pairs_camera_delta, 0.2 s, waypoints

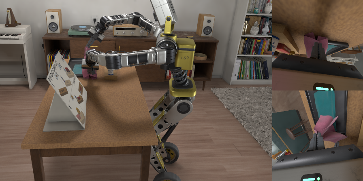R -338 -319 1828, -61 74 28, 79 53 32, 2. L -318 -125 1761, -22 46 86, -98 -8 -20, 3. Base. Camera 691, 5 -91 -42

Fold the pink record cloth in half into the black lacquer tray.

R: position x=+0 y=+1 z=+0 grip=+1 | L: position x=+1 y=-11 z=-20 rotation rx=-5.0 ry=-2.7 rz=+1.9 grip=+3 | base forward=+0 left=+0 turn_left=+0.0
